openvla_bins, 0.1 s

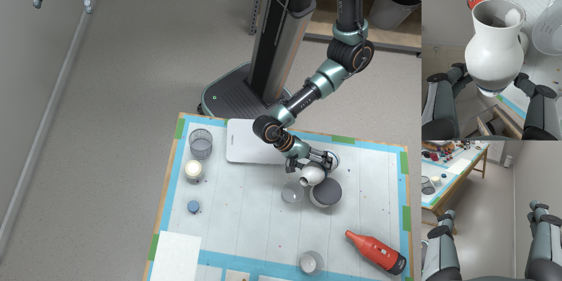R -458 -417 1066, -7 99 10, -97 -4 -25, 126, tips 0 -75 146, 12 74 147, -12 74 147. L 339 86 1091, 75 51 43, -59 21 78, 60, tips 0 40 145, 12 -36 146, -12 -37 147. Camera 1979, 0 -37 -93

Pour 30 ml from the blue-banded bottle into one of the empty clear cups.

128 128 128 128 128 128 255 128 128 128 128 128 128 128 128 128 128 128 129 135 135 125 91 128 128 128 128 128 128 128 128 128
